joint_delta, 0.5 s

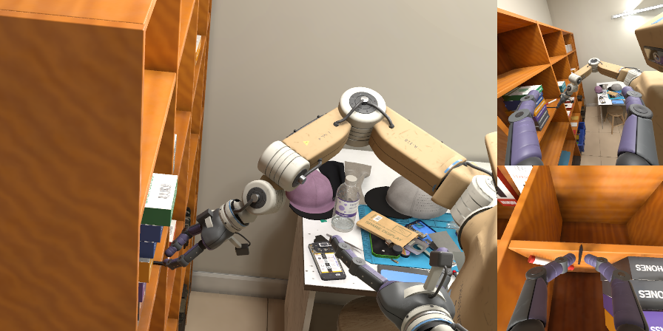R joints 110 41 -117 97 -47 -25 51, 593 -304 22, 72 0 -70, 0 100 0, 13, tips 0 -15 146, 0 14 146. L joints 92 62 -31 128 -39 29 -151, 271 109 406, 15 -99 -7, -98 -14 -13, 126, tips 0 75 146, 0 -74 147. Torso joints 754. Camera 490 973 1066, -2 -84 -54, -100 -4 9

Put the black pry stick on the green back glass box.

R499515500526505480504503t500499500i500502500 L500500499499499500499500
